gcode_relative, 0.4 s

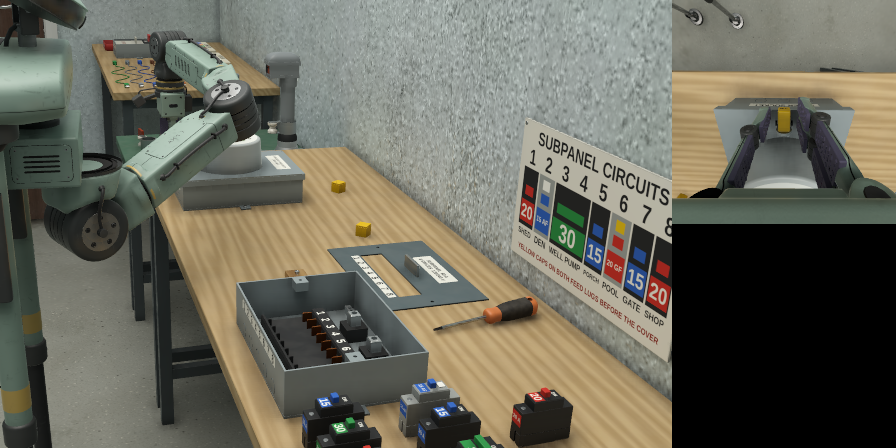R 408 522 929, 0 0 -100, -8 100 0, 34. Base. Camera 281 -1451 1473, 24 91 -34, 97 -25 3

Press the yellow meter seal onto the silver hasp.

G91 G1 X-35.4 Y-3.2 Z71.1
